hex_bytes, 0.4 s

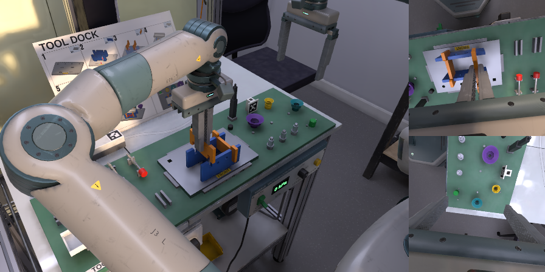R 278 434 825, 0 100 0, -61 0 79, 128. L 3 511 570, 0 100 0, -79 0 -61, 7. Base. Camera 1485, 1 65 76, 100 -2 0

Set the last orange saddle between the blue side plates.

8008008008008008000007FE7F986E800800800FFF800800800
